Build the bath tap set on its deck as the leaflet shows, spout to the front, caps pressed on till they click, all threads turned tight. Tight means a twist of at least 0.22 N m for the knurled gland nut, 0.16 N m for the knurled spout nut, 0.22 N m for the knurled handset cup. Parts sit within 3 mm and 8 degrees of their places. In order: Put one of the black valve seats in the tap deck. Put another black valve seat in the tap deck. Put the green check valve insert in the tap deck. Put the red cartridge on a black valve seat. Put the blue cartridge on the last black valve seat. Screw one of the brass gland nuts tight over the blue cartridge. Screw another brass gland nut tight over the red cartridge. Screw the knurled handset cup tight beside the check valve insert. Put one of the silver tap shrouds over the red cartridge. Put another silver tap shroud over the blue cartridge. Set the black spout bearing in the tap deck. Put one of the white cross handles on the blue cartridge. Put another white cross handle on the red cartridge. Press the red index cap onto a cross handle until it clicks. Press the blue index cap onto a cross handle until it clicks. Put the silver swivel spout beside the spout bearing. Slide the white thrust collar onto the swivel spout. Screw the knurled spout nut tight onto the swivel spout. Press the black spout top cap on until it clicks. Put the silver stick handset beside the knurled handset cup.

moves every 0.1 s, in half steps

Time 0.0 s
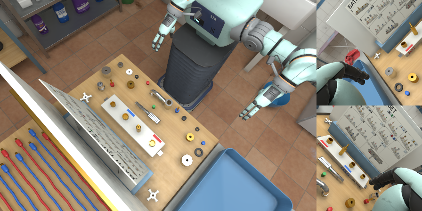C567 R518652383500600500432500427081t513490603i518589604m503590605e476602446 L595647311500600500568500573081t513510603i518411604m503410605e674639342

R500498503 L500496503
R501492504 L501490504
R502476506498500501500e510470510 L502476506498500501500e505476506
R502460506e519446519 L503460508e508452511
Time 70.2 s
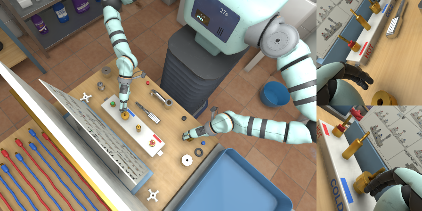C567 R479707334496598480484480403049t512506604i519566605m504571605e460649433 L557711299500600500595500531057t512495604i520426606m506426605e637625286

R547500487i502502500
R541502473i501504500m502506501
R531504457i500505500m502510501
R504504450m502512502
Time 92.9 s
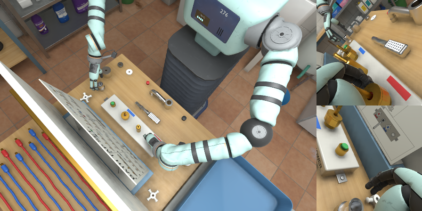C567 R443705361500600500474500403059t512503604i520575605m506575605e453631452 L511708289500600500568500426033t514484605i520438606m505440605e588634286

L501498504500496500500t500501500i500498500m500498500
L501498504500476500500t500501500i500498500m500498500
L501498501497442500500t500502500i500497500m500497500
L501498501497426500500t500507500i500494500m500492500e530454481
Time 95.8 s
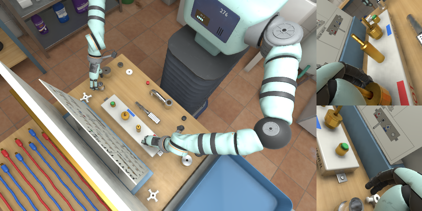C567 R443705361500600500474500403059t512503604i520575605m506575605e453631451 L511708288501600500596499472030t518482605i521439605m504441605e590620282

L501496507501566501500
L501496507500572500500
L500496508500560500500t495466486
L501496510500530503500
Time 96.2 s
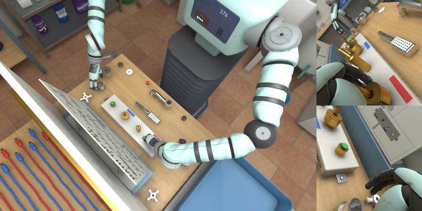C567 R443705361500600500474500403059t512503604i520575605m506575605e453631452 L510708288500600500575500434029t522482604i520439605m503442605e590633285

L503496508499510501500t491466486
hold
Lt490465485i498519494m501515494
L501496504500510500500
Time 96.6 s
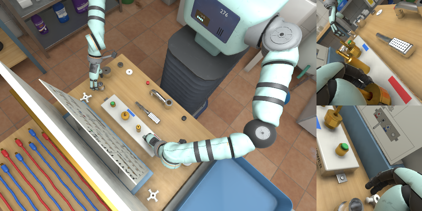C567 R444705361500600500474500403059t512503604i520575605m506575605e453631452 L511708289500600500573500432029t520482604i520439605m504442605e590633285

L501496504500526500500
L500496503499538499500t489465485
L500496503499542499500
L500496503499534499500
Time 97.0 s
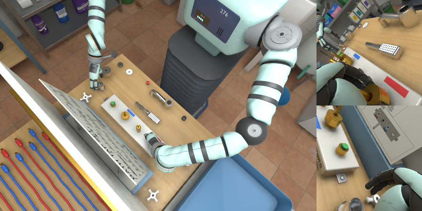C567 R444705361500600500474500403059t512503604i520575605m506575605e453631452 L511708289500600500554500416029t521482604i520440605m503441605e585636288

Lt487465485
hold
Lt485466485m502517493
hold
R500508503t500506500i500494500m500495500 Lt491482495i499509498m501509497
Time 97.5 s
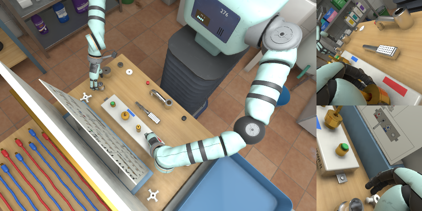C567 R444705361500600500474500403059t512503604i520575605m506575605e453631451 L511708289500600500552500414028t521482604i521440605m503441605e584636288

R500524503 Lt500499500i499500500m499500500
R500536503t500506500m500495500 Lt500501500i500499500m500499500
R499542504t500505500i500495500m500495500 Lt499502500i500498500m500498500
R499540504t500505500i500495500m500495500 Lt498502500i500498500m500498500
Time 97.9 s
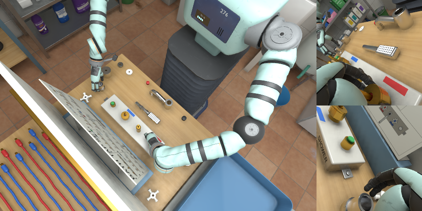C567 R444712361500600500474500403047t512509604i520569605m506570605e454636450 L511708289500600500551500414033t523484604i521438605m503439605e583636289

R500534503t500505500i500495500m500495500 Lt498502500i500498500m500497500
R500524503t500504500i500495500m500495500 L500488503t495508500i500492500m501492500
R500514503t500504500i500495500m500495500 L500472503t493512500i499487500m502487500
R500508503t500504500i500495500m500495500 L501448504t494515500i499484500m502483500e513468484
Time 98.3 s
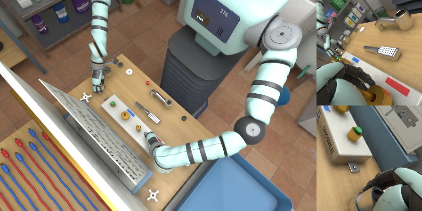C567 R444718361500600500474500403036t513514604i520563605m506564605e455639449 L511705289500600500551500414047t518491605i521430606m503432606e584634288

Ri500495500m500495500 L501422504t495510500i499490500m502489500e517452480
Rt500504500i499500500m500495500 L517422494500490500500i500496500e538452476
Rt500499500m500495500 L547444481500474500500e575460473
Rt500501500i499498500m500499500 L565472474501456501500e597468476
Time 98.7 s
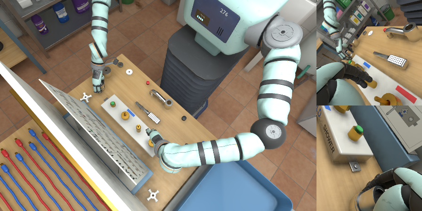C567 R444718361500600500474500403032t512516604i520561605m505559606e455639449 L515691287500600499559499419067t514501605i520421606m505421606e593624282

Rt501509498i500494499m500496498 L569496473501440501500t499500500
Rt501517496i500491498m500494497 L566510473501432499500
Rt501514498i500493499m500495498 L558514476501430499500
R499488501t501515497i499493498m500494498 L554518477500430500500
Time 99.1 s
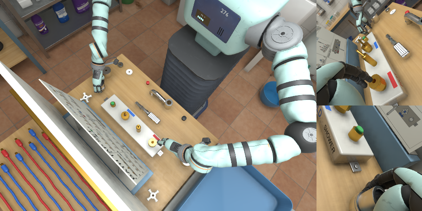C567 R444718361500600500474500403029t512517604i520559605m506558605e455639449 L530692280500600500590500457067t513501605i520421606m505421606e614617280

R500468500i499492498 L552520479499430499500
R513452484t502516497i498490498m499492498 L552522479500432500500
R528440460t502517496 L551522483500436500500
R542436440t502520495i498489498m499491497 L551526483500440500500
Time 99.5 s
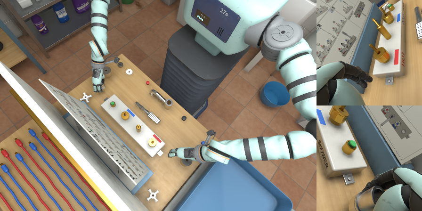C567 R447709357500600500474500403029t512517604i520559605m505558605e454636448 L542697275501600500600499507067t513501605i520421606m505421606e623611281

R553444429t503522494i499488497m500490496 L549534481499444501500
R558456425 L541536484499456501500
R553472429e504508428 L525528489499474501500
R542490443e508510435 L511520497499488501500
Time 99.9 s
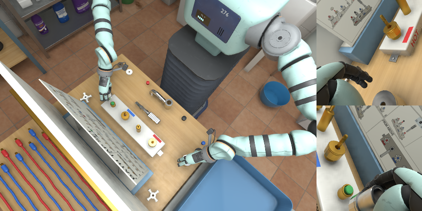C567 R459700341500600500474500403028t513517604i521559606m505557605e454637435 L550705271500600500592500538067t513501605i520421606m505421606e632619284

R524508467
R510514487497498500500
L499498504499500499500
R500500503
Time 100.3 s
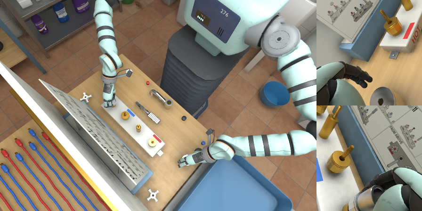C567 R462702336500600500475500403028t513517604i521559606m505557605e455639430 L551706271500600500592500540067t513501605i520421606m505421606e632621284

hold
hold
R499506501500502497500
R497514503
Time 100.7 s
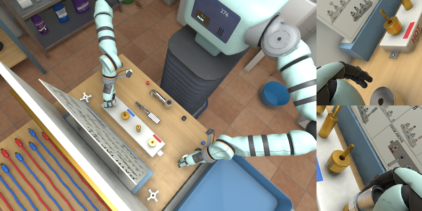C567 R462704335501600500474500403028t513517604i521559606m505557605e456640430 L551706271500600500592500540067t513501605i520421606m505421606e632621284

R497516503499500499500
R500516503499500499500
R500510503
R500504503
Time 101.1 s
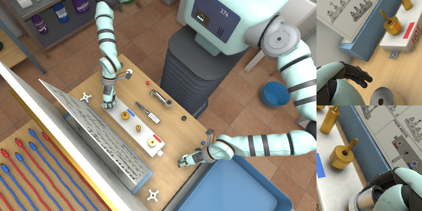C567 R462707335502600499474500403028t513518604i521559606m505557605e457642429 L551706271500600500592500540067t513501605i520421606m505421606e632621284

R500502503
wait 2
R500498503t501511498i499494499m500495499
Rt500499500i500499500m500499500
R501494507496500501500i500501500m500501500
R504490513492500503500t500499500i500502500m500502500
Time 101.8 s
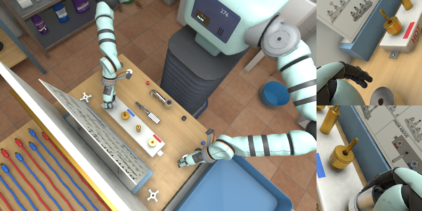C567 R462707336501600498474499403031t513516604i521561606m505559606e457642430 L551706271500600500592500540067t513501605i520421606m505421606e632621284

R506480517490500504500t500498500i500501500
R506470520487500504500t500497500i500501500m500501499 L501496504
R506470523486500506500t500492500i499506499m500506499
R506476523486500506500i498508499m500508498
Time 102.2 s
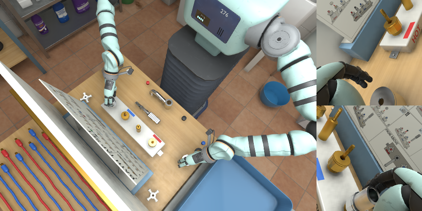C567 R463702338498599489474489404041t513513604i522567606m505567606e456643437 L551706270500600500592500540067t513501605i520421606m505421606e632621284

R493486521i497506498m500506498
R477494520
R479498527499500501500i498497499
R486500534i498494500m500498500
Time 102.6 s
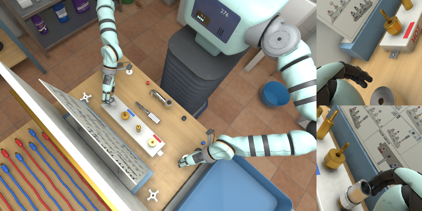C567 R460700342496599486474485404054t513508604i519578604m505573604e456642443 L551706270500600500592500540067t513501605i520421606m505421606e632621284

R503500534i499492501m500498501
R519500530i500489501
R533498518i501488501
R541500504i502489501
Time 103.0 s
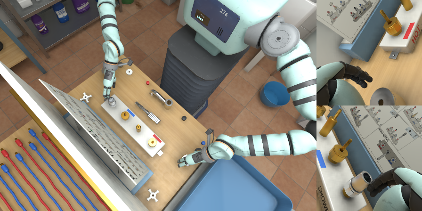C567 R461700348496599485473485405050t513508604i515570604m505571605e456642448 L550706271500600500592500540067t513501605i520421606m505421606e632621284

R542500491t500501500i503494501
R537500486i503500501m501500500e504512473
R530504476i503503500m502503501
R518506467i502505500m503509502
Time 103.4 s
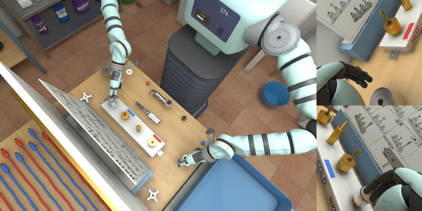C567 R469700345495599485473484405041t513508604i519565606m503559603e458645445 L551706271500600499592500540067t513501605i520421606m505421606e632621284

R498506465m503515503
R477508472i500503500m503519504
R460508486m502522504
R453506502m501516501
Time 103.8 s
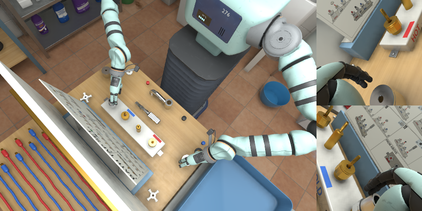C567 R467700339496599485475485404051t513509604i520570605m509575606e457645440 L551706270500600500592500540067t513501605i520421606m505421606e632621284

R459500513m499506500
R468496518m498496500
R482498527m497492500
R489500534i498493500m498491499
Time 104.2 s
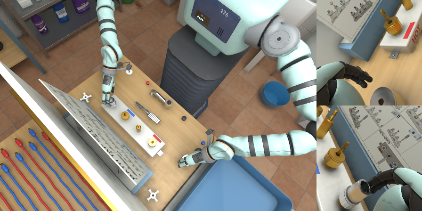C567 R460701342496599486474485404055t513509604i521578605m506576606e456642443 L551706270500600500592500540067t513501605i520421606m505421606e632621284

R506498534i499490500
R520498531i500487500
R534498517i501487500
R542500503i503490500
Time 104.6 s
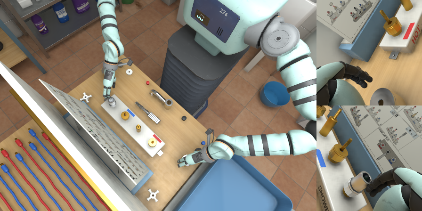C567 R462700348496599485473485405047t513509604i517567605m506570605e456642448 L550706271500600500592500540067t513501605i520421606m505421606e632621284

R541502493
R537500486i502502500
R530502476i501505500m502505501
R515504467i500506500m502510502
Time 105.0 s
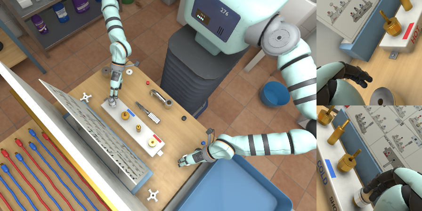C567 R469700345495599485473484405041t513509604i520565605m504559603e458646445 L551706271500600499592500540067t513501605i520421606m505421606e632621284

R496506467m502515503
R477506472m502519504
R460506486m501521504
R456504502m500515501e490480490
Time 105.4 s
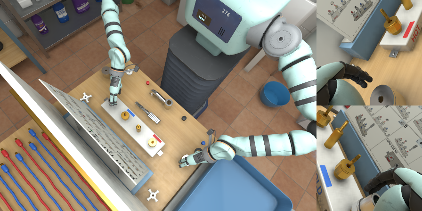C567 R467701339496599485475485404051t513509604i520569605m508576606e458646440 L551706270500600500592500540067t513501605i520421606m505421606e632621284

R462500513m498505500
R468498519m498496500
R479498527i498495501m498491500
R489498534i498493501m499491499
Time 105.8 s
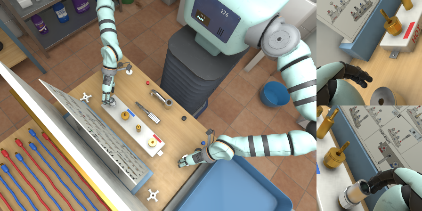C567 R459701342496599486475485404055t513509604i521577605m506576606e456642442 L551706270500600500592500540067t513501605i520421606m505421606e632621284

R506498534i499490501
R521500530i500488500
R535500521i501487500
R545498511i502489500
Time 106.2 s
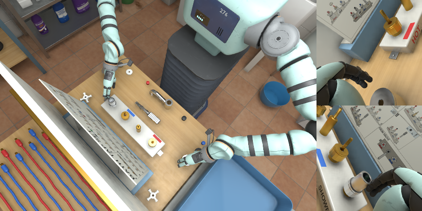C567 R461701348496599485473485405048t513509604i517569605m506571605e456642448 L550706271500600500592500540067t513501605i520421606m505421606e632621284

R550498501i502494500
R545500491i502502500
R537502474i501505500
R517502458i501506500m501503501
